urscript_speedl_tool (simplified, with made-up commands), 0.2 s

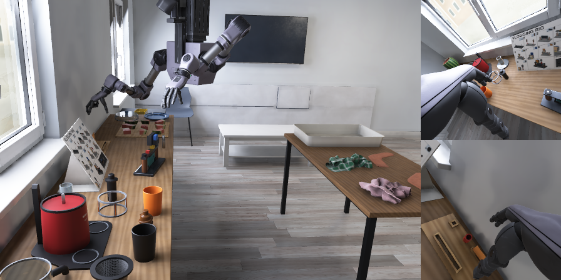R -709 514 2325, 0 100 -2, -88 -1 -48, 96, tips 15 -11 123, 26 105 124, 5 104 126, -11 40 66, -27 38 60. L -173 337 1771, 0 100 0, 63 0 77, 96, tips 15 12 123, 26 -105 124, 5 -106 125, -16 -106 122, -40 -102 103. Base. Camera 743, 1 28 96, 100 -3 0

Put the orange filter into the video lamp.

right: speedl(in_tool([0.000, 0.000, 0.000, 0.00, 0.00, 0.00]), a=5)
right: rq_move(0)
right: set_thumb([0.000, 0.000, 0.000])
right: set_index([0.000, 0.000, 0.000])
right: set_middle([0.000, 0.000, 0.000])
right: set_ring([0.000, 0.000, 0.000])
right: set_little([0.000, 0.000, 0.000])
left: speedl(in_tool([0.000, 0.000, 0.000, 0.00, 0.00, 0.00]), a=5)
left: rq_move(0)
left: set_thumb([0.000, 0.000, 0.000])
left: set_index([0.000, 0.000, 0.000])
left: set_middle([0.000, 0.000, 0.000])
left: set_ring([0.000, 0.000, 0.000])
left: set_little([0.000, 0.000, 0.000])
set_base([0.000, 0.000, 0.00])
